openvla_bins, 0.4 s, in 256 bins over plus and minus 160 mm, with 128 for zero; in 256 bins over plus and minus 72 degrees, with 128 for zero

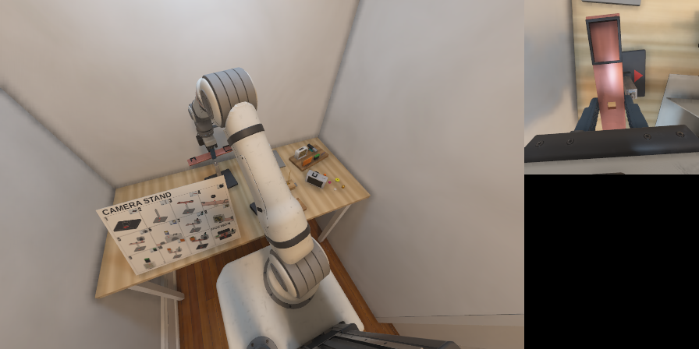R -243 -102 848, -1 63 78, 50 68 -54, 40. Base. Camera 774, 0 -64 -77

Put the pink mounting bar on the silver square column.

134 137 122 128 128 128 0 128 128 128
